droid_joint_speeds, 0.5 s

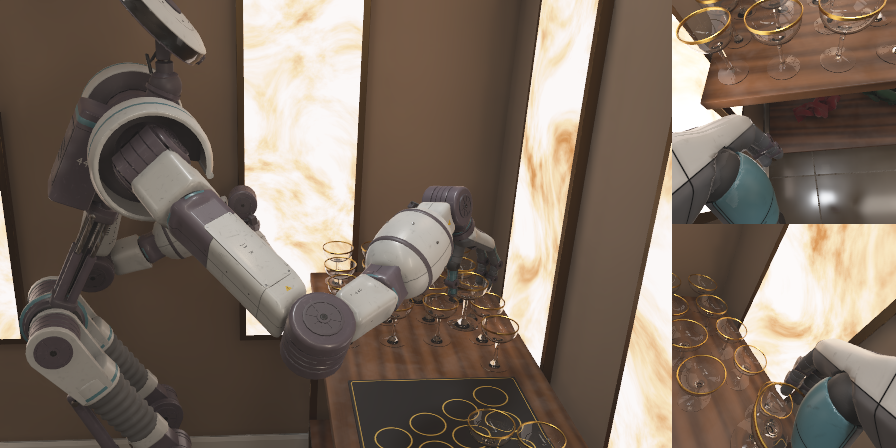R joints 66 54 -37 108 55 -72 21, 743 -295 962, 0 0 -100, 96 30 0, 74, tips 21 11 153, 30 105 155, 6 104 155. L joints 5 14 4 136 24 -104 23, 365 210 746, -42 -26 -87, -89 -8 46, 119, tips 21 14 152, 30 -130 154, 6 -130 154. Torso joints 467. Base. Camera -86 -1654 1732, 32 87 -38, 94 -33 4

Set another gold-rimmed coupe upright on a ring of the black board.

[-0.18, 0.23, 0.14, -0.06, -0.19, 0.01, 0.49, 0.50, 0.000, 0.000, 0.000, 0.000, 0.000, 0.000, 0.000, 0.000, 0.000, 0.00, 0.00, 0.00, 0.00, 0.00, 0.00, 0.00, 0.00, 0.000, 0.000, 0.000, 0.000, 0.000, 0.000, 0.000, 0.000, 0.000, -0.001, 0.000, 0.000, 0.000]
